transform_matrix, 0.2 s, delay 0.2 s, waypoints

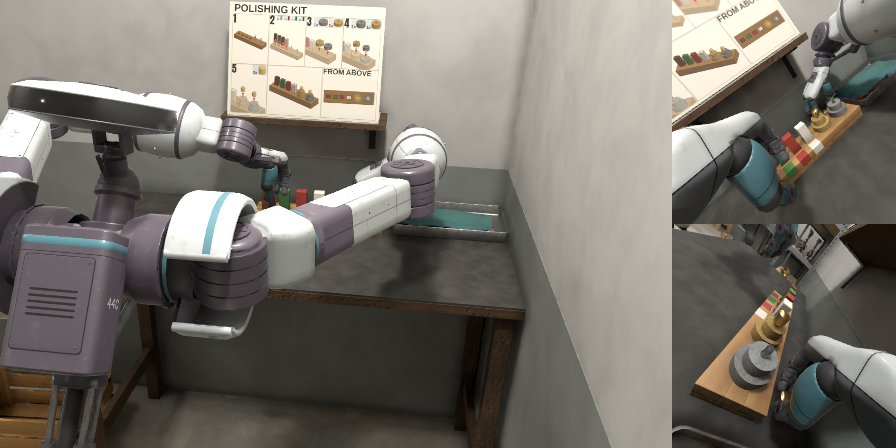R 954 -389 826, 13 0 -99, 13 99 1, 16, tips 22 39 153, 30 74 155, 5 77 154. L 748 -152 939, 21 -5 -98, -94 25 -21, 38, tips 22 -29 153, 29 -87 155, 5 -87 154. Base. Camera -769 -471 1582, 90 9 -43, 12 -99 3
right matrix: -0.982 0.130 0.133 0.954 0.131 0.991 -0.005 -0.389 -0.133 0.013 -0.991 0.826; gripper: 0.016; thumb: 0.022 0.039 0.153; index: 0.030 0.074 0.155; middle: 0.005 0.077 0.154
left matrix: -0.257 -0.944 0.208 0.748 -0.966 0.252 -0.052 -0.152 -0.003 -0.214 -0.977 0.939; gripper: 0.038; thumb: 0.022 -0.029 0.153; index: 0.029 -0.087 0.155; middle: 0.005 -0.087 0.154
base: 0.000 0.000 0.000

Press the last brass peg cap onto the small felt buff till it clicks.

right matrix: -0.983 0.127 0.136 0.953 0.127 0.992 -0.007 -0.390 -0.136 0.011 -0.991 0.827; gripper: 0.000; thumb: 0.022 0.050 0.151; index: 0.030 0.064 0.153; middle: 0.005 0.072 0.154
left matrix: -0.257 -0.944 0.207 0.749 -0.966 0.252 -0.052 -0.153 -0.003 -0.214 -0.977 0.939; gripper: 0.037; middle: 0.005 -0.088 0.154
